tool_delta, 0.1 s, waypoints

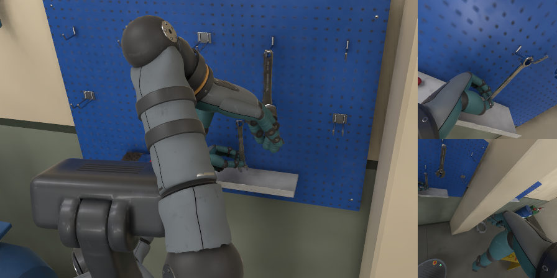R 5 389 564, 0 100 0, 88 0 47, 96, tips 15 -12 123, 21 106 124, 4 106 125, -13 107 122, -28 104 102. L 38 776 1071, 95 30 4, 3 3 -100, 4, tips 14 -37 124, 23 -57 125, 6 -57 126, -10 -43 56, -22 -42 51. Camera 842, -3 54 84, 100 6 0

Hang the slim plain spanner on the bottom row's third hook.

R500500500500500500500 L500500500500500500522t501512500i501488500m500489500r500503505l500502503
